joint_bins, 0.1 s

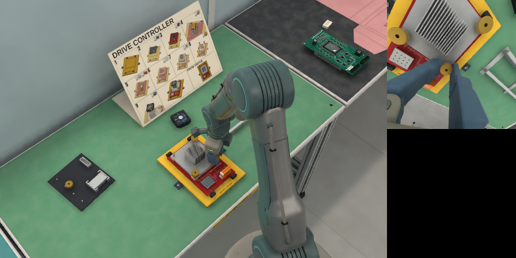R joints 20 30 123 -11 22 142, 459 -175 50, 5 -9 -99, 46 -88 11, 22. Torso joints 175. Base. Camera -120 407 1273, 46 -38 -80, -63 -78 1

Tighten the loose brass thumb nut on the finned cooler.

128 128 127 126 131 152 107 128 128 128 128
